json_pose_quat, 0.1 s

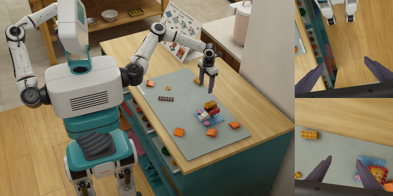R 138 -695 911, -1 0 -100, -98 -17 1, 77. L 440 -6 1171, 0 0 -100, 0 100 0, 128. Base. Camera -1179 69 2165, 71 -22 -67, -32 -95 -3
{"right": {"position": [0.138, -0.695, 0.911], "rotation": [0.002, 0.766, -0.643, -0.003], "gripper": 0.077}, "left": {"position": [0.440, -0.006, 1.171], "rotation": [0.000, 0.000, 1.000, 0.000], "gripper": 0.128}, "base": [0.000, 0.000, 0.000]}

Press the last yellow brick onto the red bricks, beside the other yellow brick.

{"right": {"position": [0.187, -0.706, 0.896], "rotation": [0.001, 0.770, -0.638, 0.002]}}
